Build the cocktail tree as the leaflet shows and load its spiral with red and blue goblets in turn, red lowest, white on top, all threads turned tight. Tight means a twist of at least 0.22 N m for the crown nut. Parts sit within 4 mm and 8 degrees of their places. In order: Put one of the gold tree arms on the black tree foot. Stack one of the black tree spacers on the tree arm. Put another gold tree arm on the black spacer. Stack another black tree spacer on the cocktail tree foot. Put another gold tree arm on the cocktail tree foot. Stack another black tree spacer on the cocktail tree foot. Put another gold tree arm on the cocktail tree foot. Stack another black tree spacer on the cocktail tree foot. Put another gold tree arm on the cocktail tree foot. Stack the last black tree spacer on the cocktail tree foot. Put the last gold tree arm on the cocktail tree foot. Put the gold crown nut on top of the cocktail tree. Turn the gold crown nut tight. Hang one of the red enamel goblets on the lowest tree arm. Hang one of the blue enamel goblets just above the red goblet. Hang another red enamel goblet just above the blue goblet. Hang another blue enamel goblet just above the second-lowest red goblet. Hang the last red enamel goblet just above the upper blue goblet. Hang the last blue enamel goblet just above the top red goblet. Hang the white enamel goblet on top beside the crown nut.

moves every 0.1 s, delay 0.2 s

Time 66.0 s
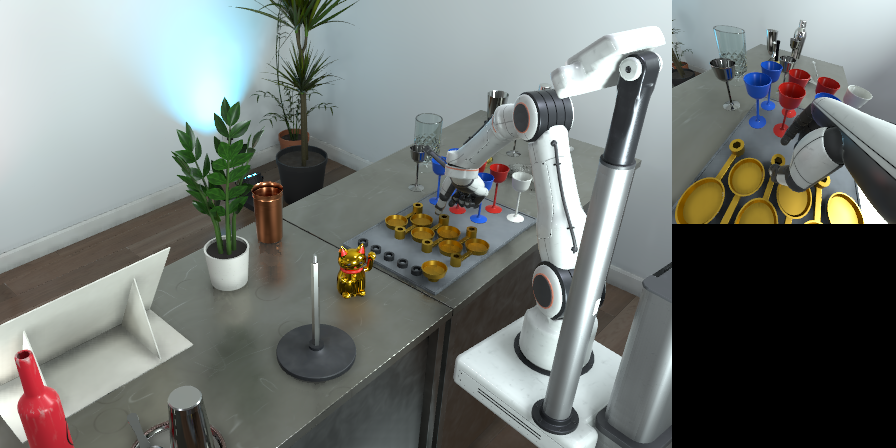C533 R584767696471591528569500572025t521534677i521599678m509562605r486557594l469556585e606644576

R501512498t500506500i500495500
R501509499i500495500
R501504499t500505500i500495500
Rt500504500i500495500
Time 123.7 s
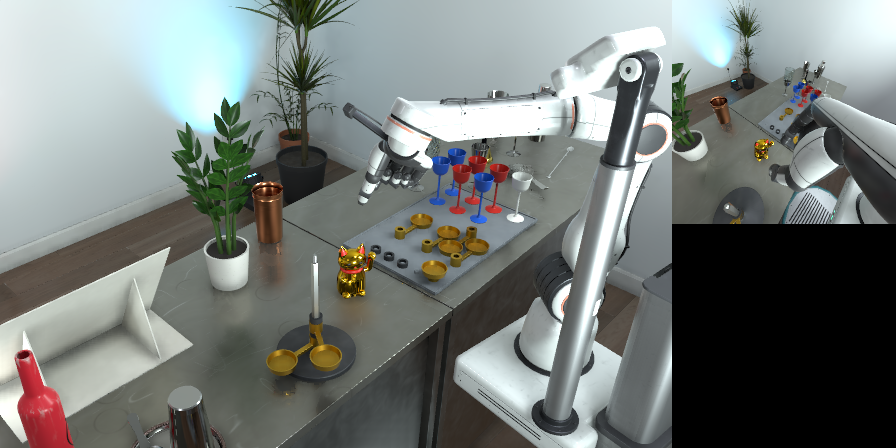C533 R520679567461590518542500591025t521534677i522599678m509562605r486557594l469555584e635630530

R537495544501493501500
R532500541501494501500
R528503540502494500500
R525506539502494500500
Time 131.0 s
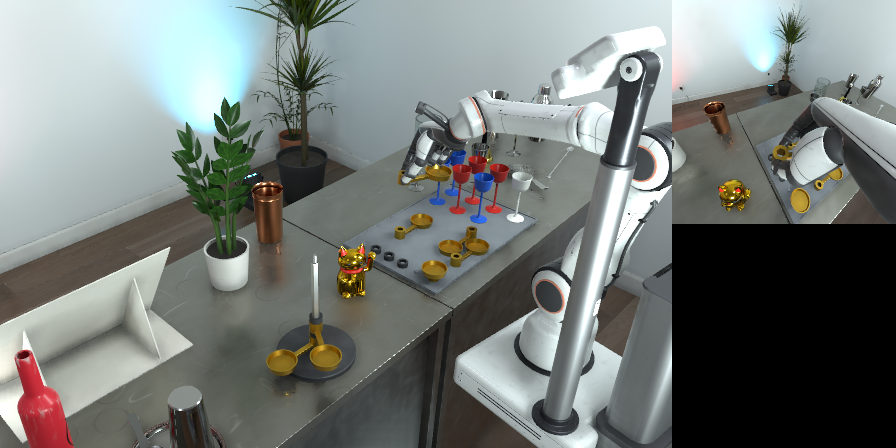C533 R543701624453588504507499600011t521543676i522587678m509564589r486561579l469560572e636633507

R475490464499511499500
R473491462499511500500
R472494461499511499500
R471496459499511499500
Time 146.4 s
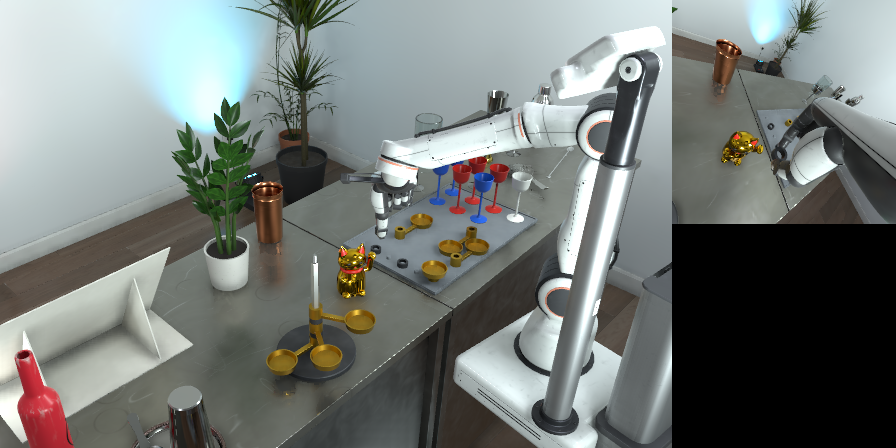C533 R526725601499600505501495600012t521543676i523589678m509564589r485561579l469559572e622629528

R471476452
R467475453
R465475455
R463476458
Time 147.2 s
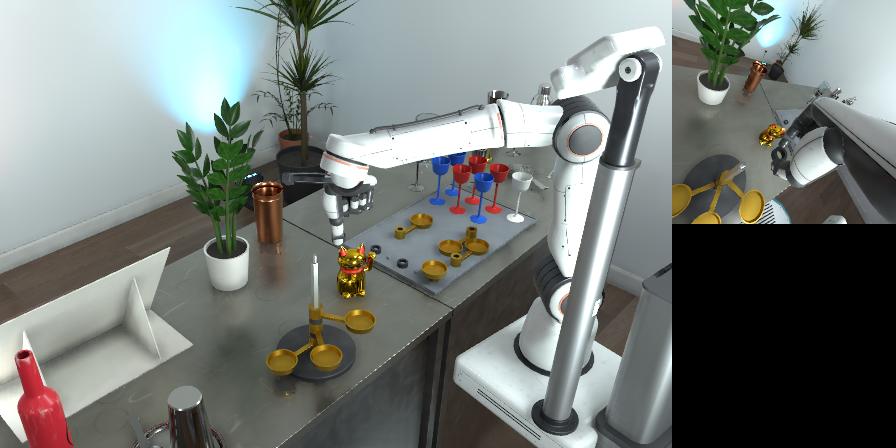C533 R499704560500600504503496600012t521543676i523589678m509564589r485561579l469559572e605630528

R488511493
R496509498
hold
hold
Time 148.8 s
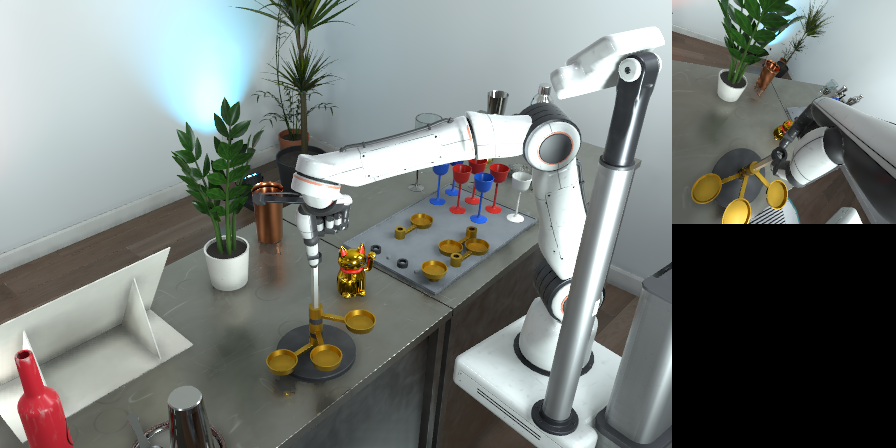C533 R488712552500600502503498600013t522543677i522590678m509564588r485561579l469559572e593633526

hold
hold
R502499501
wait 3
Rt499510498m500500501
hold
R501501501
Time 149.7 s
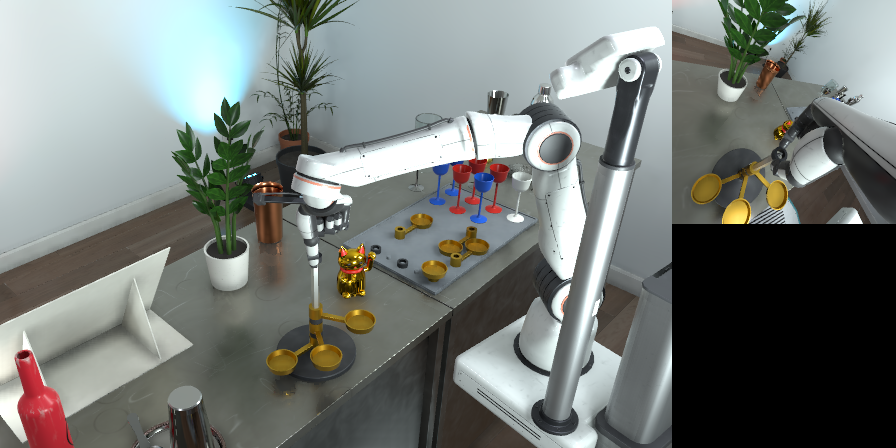C533 R488712552500600502503498600013t522543677i522590678m509564588r485561579l469559572e594633526

R501503501
R501505500
R502505500
R502505500
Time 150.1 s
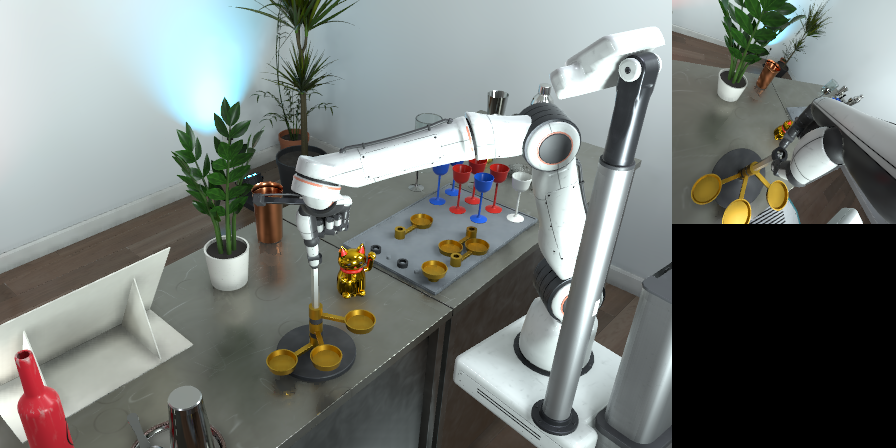C533 R488713552500600502503498600013t520543677i522590678m509564589r485561579l469559572e593633526

R501504501
hold
hold
hold
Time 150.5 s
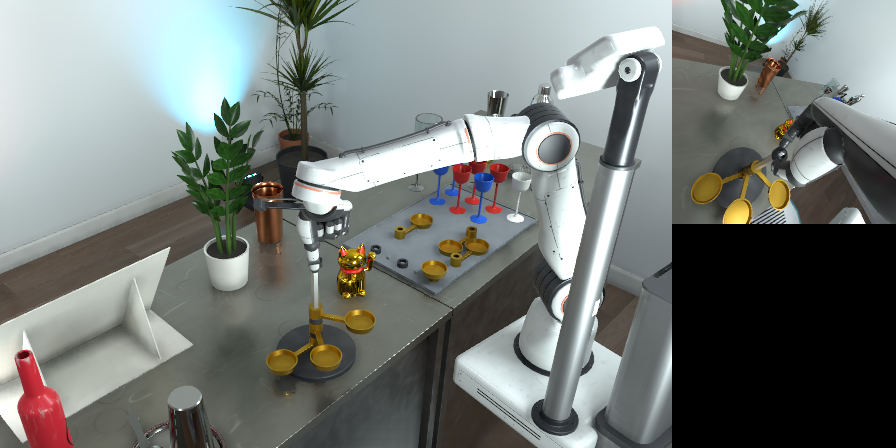C533 R488715552500600502503498600013t520543677i522590678m509564589r485561579l469559572e593633526

R502503500500500502500
R503507500500500504500
R504507500500500506500
R504505500501500509500t501512497i502488497
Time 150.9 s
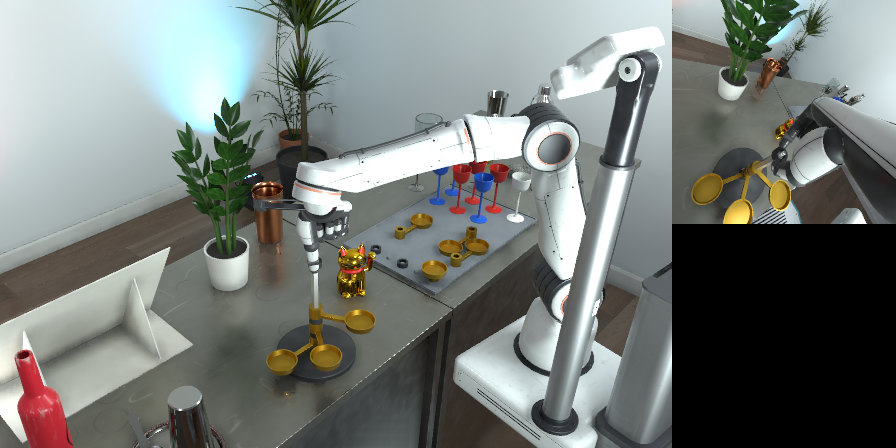C533 R488717552498600502503498600013t520543677i522590678m510564589r485561579l469559572e594633527

R505505500501500511500t501514496i502486496
R505505500500500513500t502516495i503484495
R505506500500500515500t502518495i503482495
R506507501501500515500t501520494i503480494
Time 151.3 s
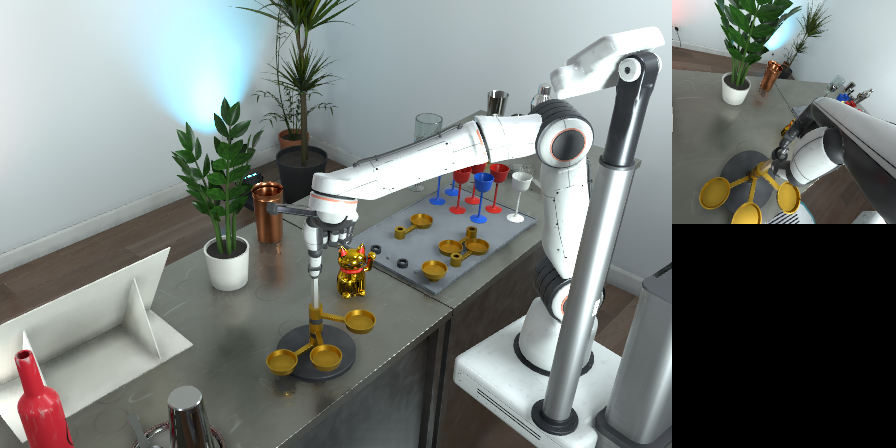C533 R488719552487599503503498600012t521543677i522590678m509564589r485561579l469559572e600631527

R506509501501500514500t502521494i503479493
R505514500500500512500
R504523501500500507500
R503530501
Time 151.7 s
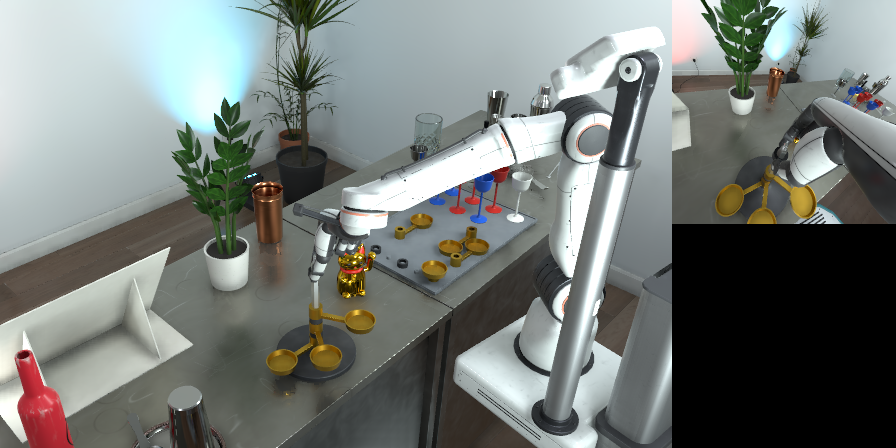C533 R488722552466594503503498600012t521544676i522589678m509564589r485561579l469559572e611630528

R502529501
R502526501
R503521501
R502517501
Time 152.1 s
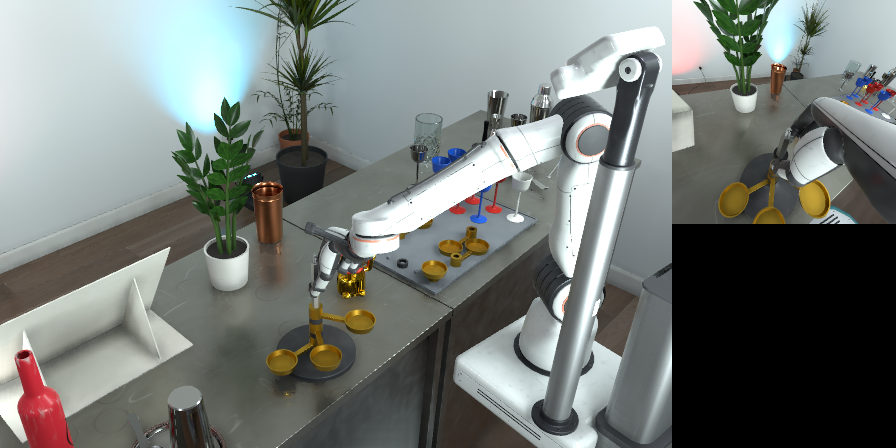C533 R488734552460591503503498600011t522544676i522588677m509564589r485561579l469559572e609630527

R502513501
R502510501t500516496i502485496
R502505501t500505499i501495499
Rt500499500i500501500
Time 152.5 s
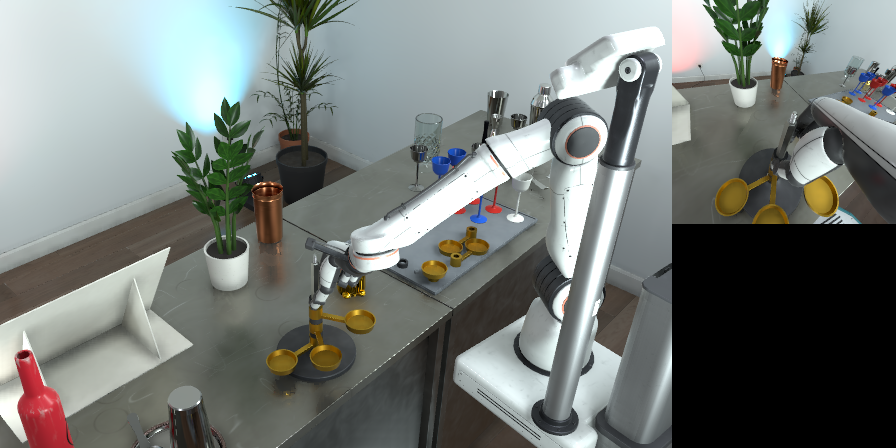C533 R488742552460591503502498600011t522544676i522588677m509564589r485561579l469559572e604630527

Rt500499500i500501500
R502499501t500498500i500502500
Rt500498500i500502500
Rt500494500i500506500m500499502r500499502l500499502
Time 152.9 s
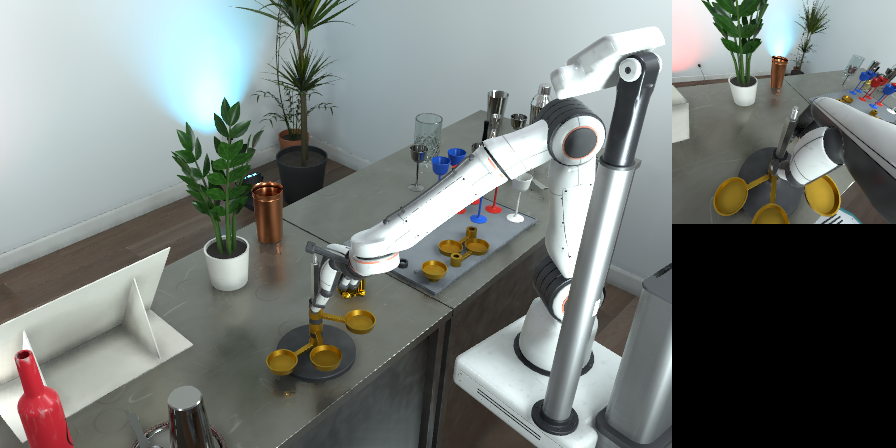C533 R489743552460592503503498600014t522542677i522590678m509564589r485561579l469559572e604631527

Rt499493500i499506500m500501505
Ri499505500m500498509r500497509l501497507
Rm499500508r500498506l501499504
Ri500501500m499499505r501496506l501498507
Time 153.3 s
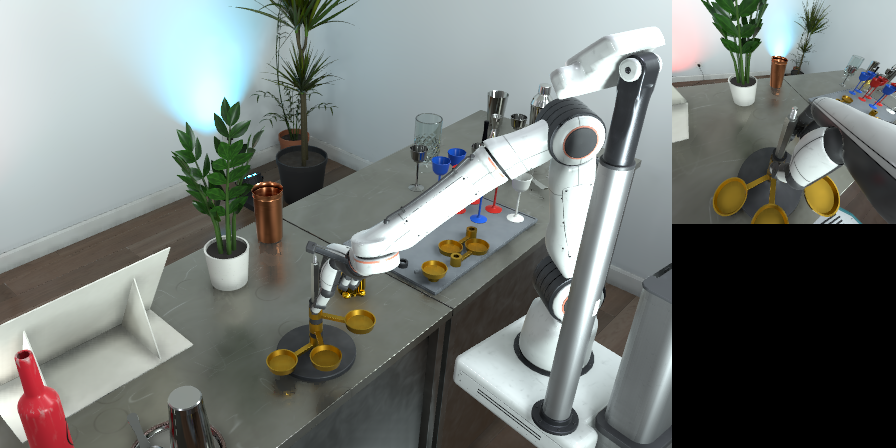C533 R489743552460592503503498600022t522537677i522596678m509564591r486560581l468559574e604631527

Rm500500503r500498505l501499506
Rm500500503
Rm500500503
Rm500500503r500501502l501500501
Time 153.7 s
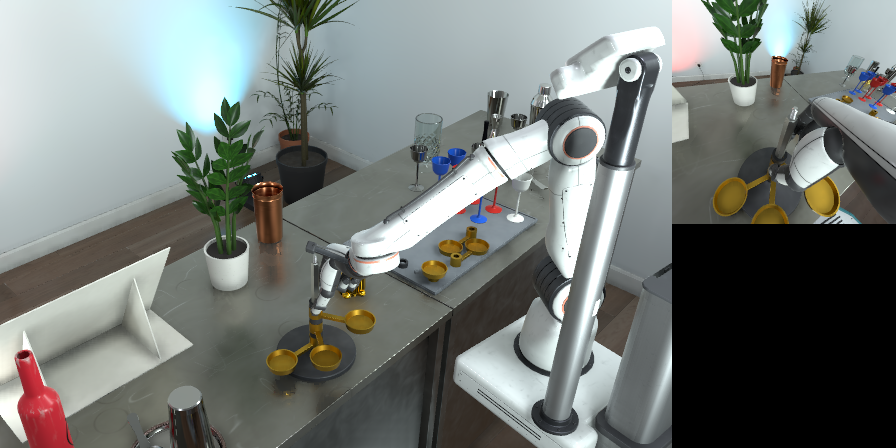C533 R489743552460592503503498600025t521534677i521599678m509562599r486556589l469556582e604631527

Rm500500503r500501502
Rm500500503r500501502
R502498500m500500503
R507490498500501501500
R513482498500503501500
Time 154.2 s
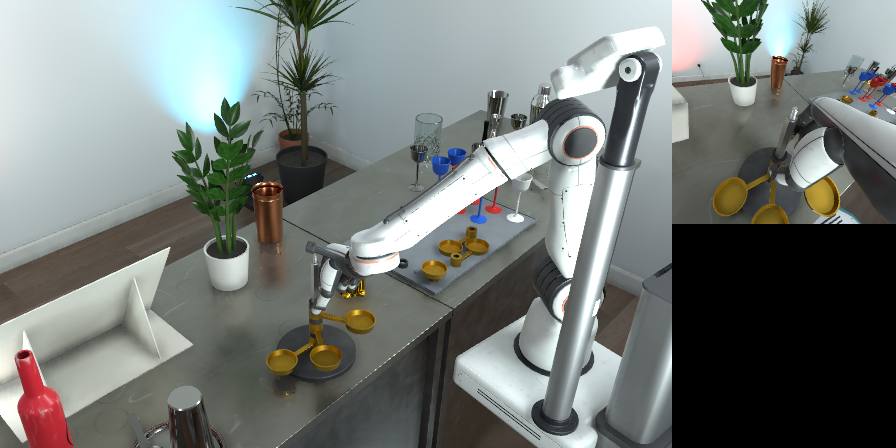C533 R489743552460592503503498600025t521534677i521599678m509562604r486557593l470556584e604631527

R524480505500504501500
R534484516500504500500
R541489528499505500500
R543493536499507500500
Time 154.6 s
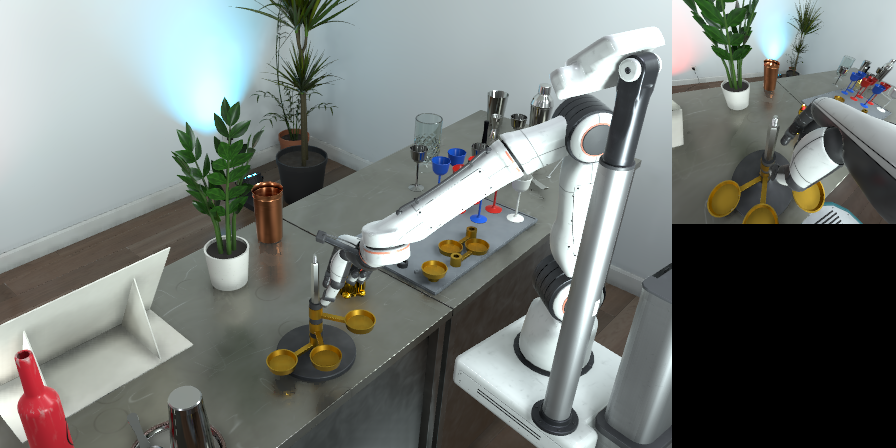C533 R496737554459591505507498600025t521534677i521599678m509562605r486557594l470556584e611630528

R542497543500508500500
R540499546500509500500
R537501549500510501500
R535502551501511501500
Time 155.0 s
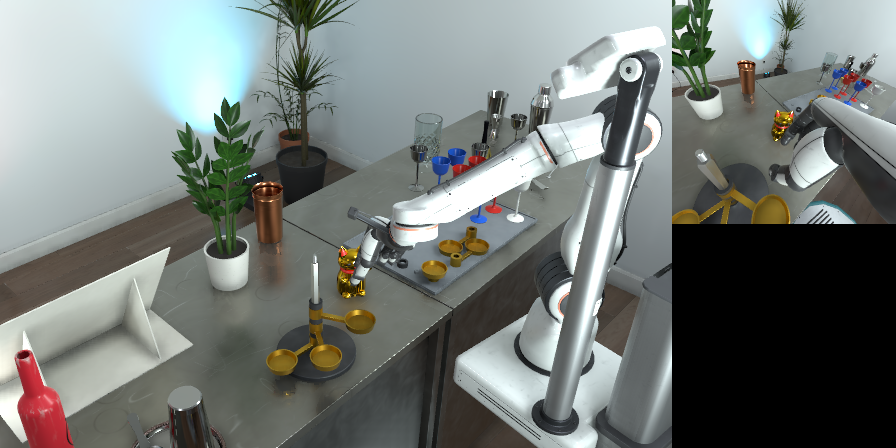C533 R514734570459591508516499599025t521534677i521599678m509562605r486557594l470556584e629630529

R532504552502511500500
R530504553502511500500
R527505554501511500500
R525505555501512500500
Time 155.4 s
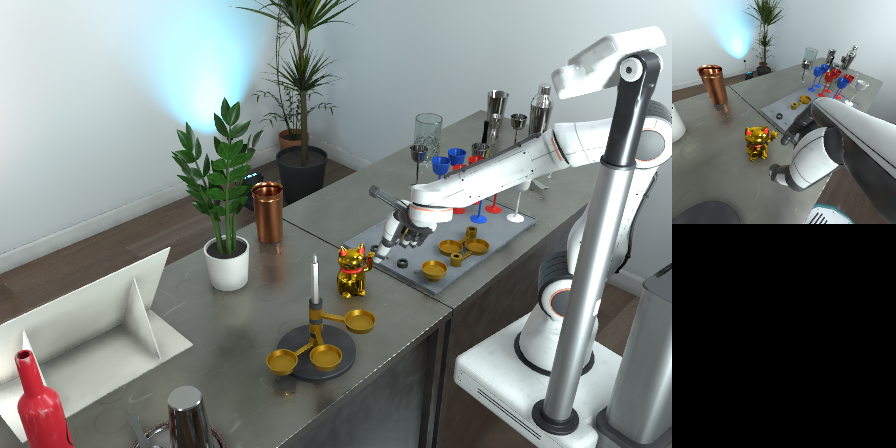C533 R528735593459590513530500595025t521534677i521599678m509562605r486557594l470556584e636631524

R523506557502512501500
R521507557502511501500
R519508558502511500500
R517509558502512500500
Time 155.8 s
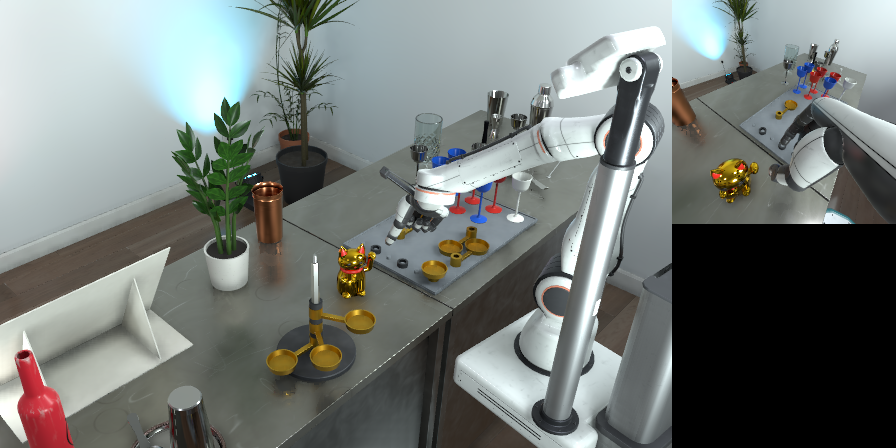C533 R539738617460590518544501590025t521534677i521599678m509562605r486557594l470556584e629630523

R515510558502511500500
R513512558503510500500
R511515558503510500500
R508517557502509501500
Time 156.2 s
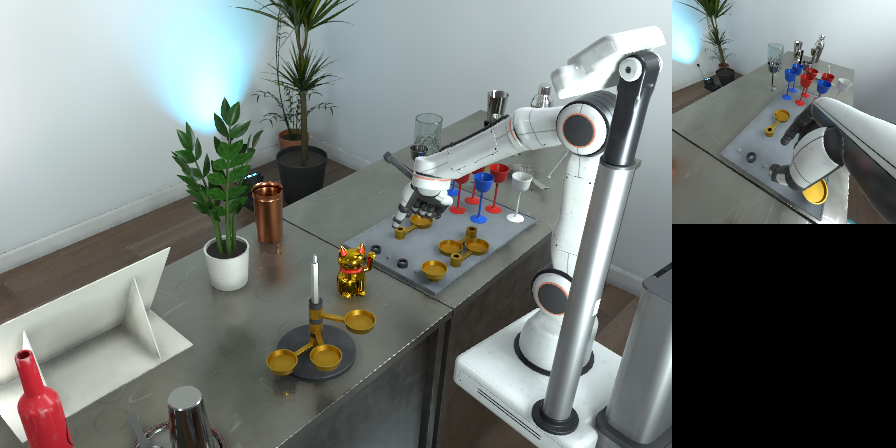C533 R546742643462589524557502582025t521534677i521599678m509562605r486557594l470556584e615629533

R506521554502508501500
R504525548502507500500
R502529538502506500500
R501529526502505500500
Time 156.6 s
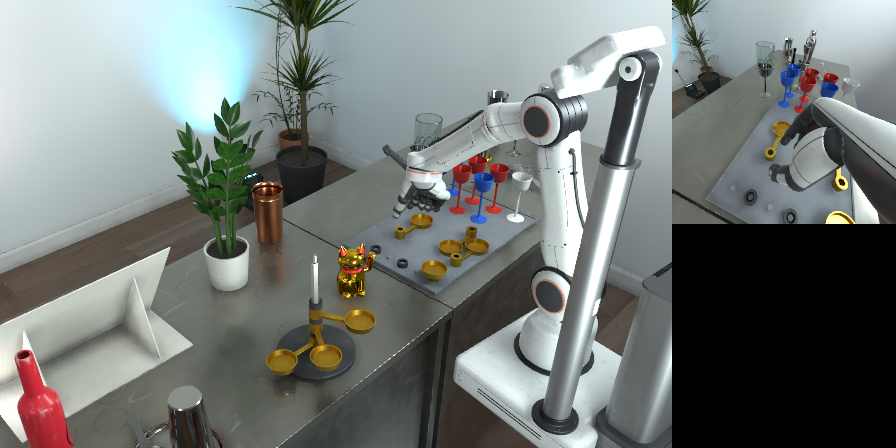C533 R549751667464589529566502575025t521534677i521599678m509562605r486557594l470556584e603633551

R501526514
R500520506
R500511501
R500504500
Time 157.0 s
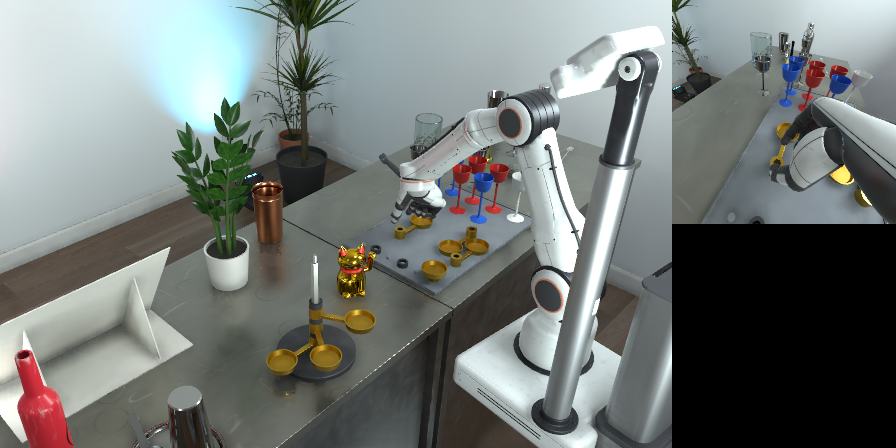C533 R549762677466589531570501572025t521534677i521599678m509562605r486557594l470556584e595640564

hold
hold
hold
hold
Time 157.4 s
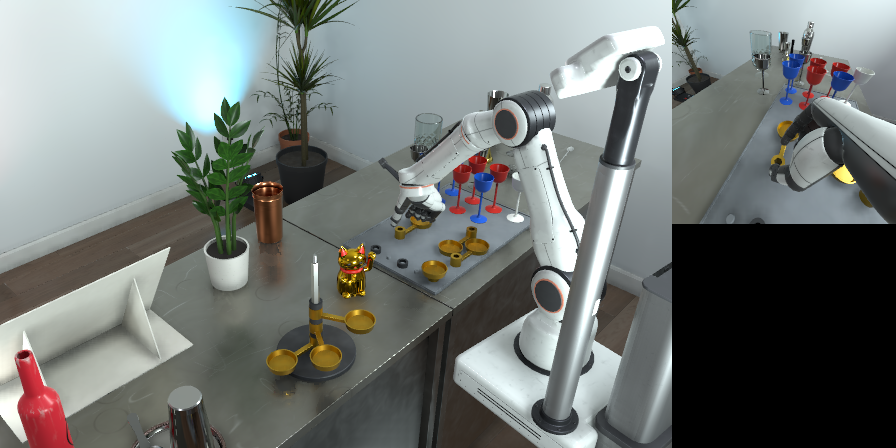C533 R549765678466588532570500572025t521534677i521599678m509562605r486557594l470556584e594642566

hold
R500499499
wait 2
R501499499
hold
R501503499
R501510500
R501515500
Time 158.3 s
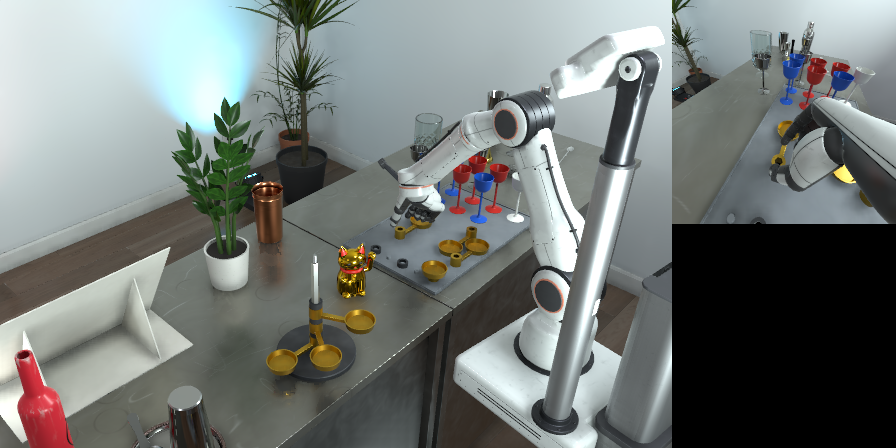C533 R548765677466588532570500572025t521534677i521599678m509562605r486557594l470556584e594642566

R501516500501499500500
R501514499t500506500i500496500
R501511499
R501506499i500496500
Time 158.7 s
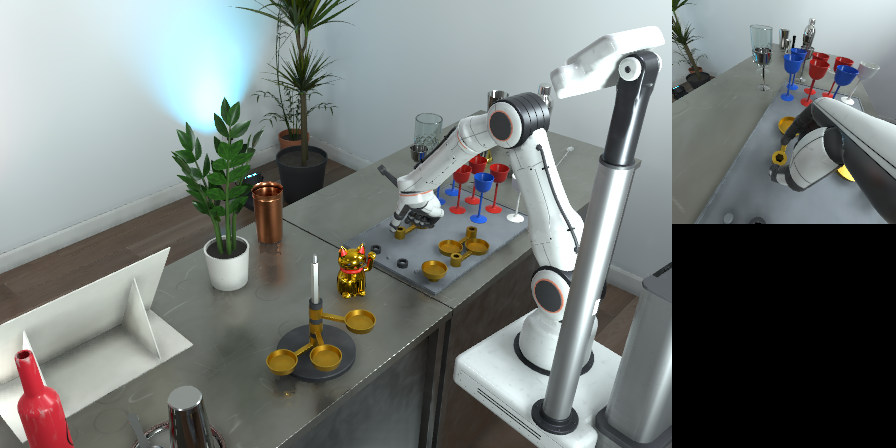C533 R548772678466588532569500572025t521534677i521599678m509562605r486557594l470556584e591645570

R501502499t500505500i500496500
Rt500505500i500496500
Rt500500499i500496500
Rt500498500i500496500
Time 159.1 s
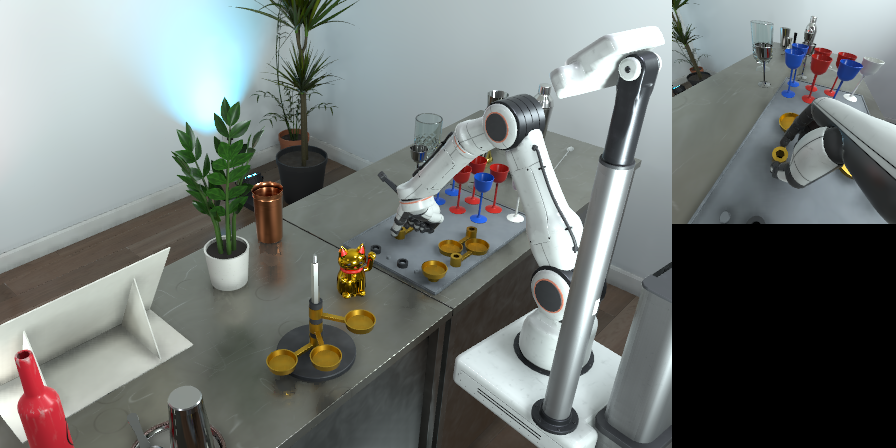C533 R548774678466588533569500572017t522540677i522594678m509562605r486557594l470556584e591645571

Ri500495500
Rt500505499i500496499
Rt501516496i502487496m500500496r500501497l500500497
Rt502526492i503479492m500499495r500500496l501500496
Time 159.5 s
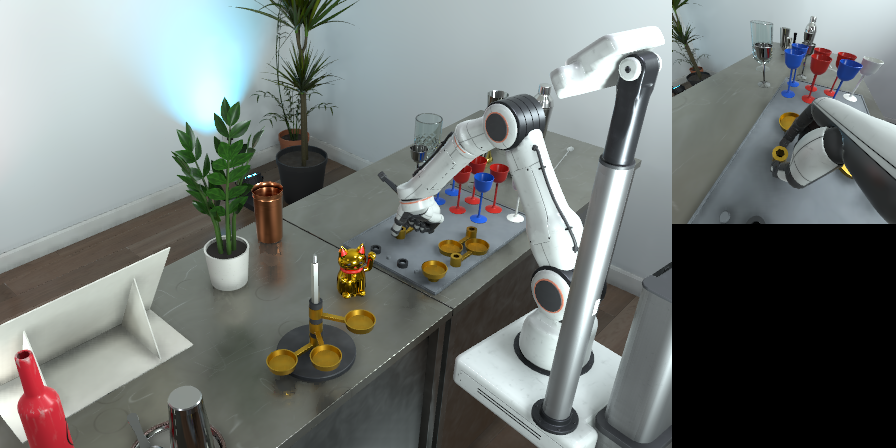C533 R549774678466588533569500572014t521540677i522590678m509562605r486557594l470556584e591645571

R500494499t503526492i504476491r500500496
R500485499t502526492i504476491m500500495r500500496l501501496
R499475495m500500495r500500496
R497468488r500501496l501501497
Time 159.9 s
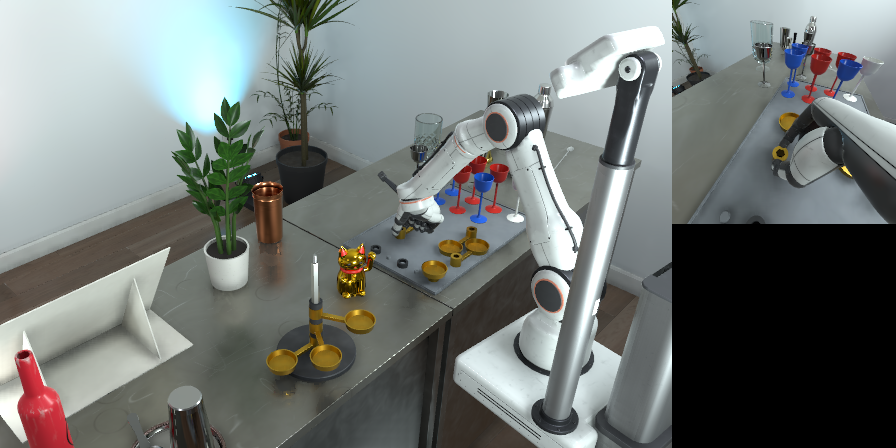C533 R548773678466588533569500572009t521544676i522588677m509561601r486557590l470556581e592644570

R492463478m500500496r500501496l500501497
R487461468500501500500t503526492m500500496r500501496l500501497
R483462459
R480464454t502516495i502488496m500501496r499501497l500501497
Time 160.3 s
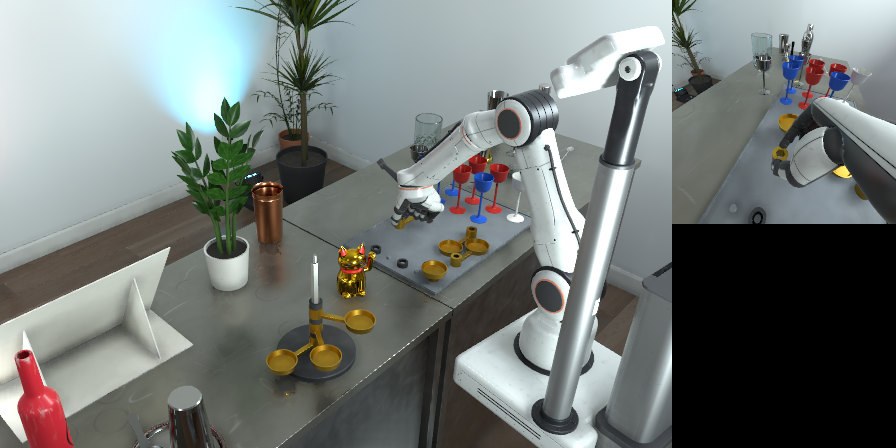C533 R547761673466588533569500572010t521544676i522588677m510562596r486558585l470557577e595639562

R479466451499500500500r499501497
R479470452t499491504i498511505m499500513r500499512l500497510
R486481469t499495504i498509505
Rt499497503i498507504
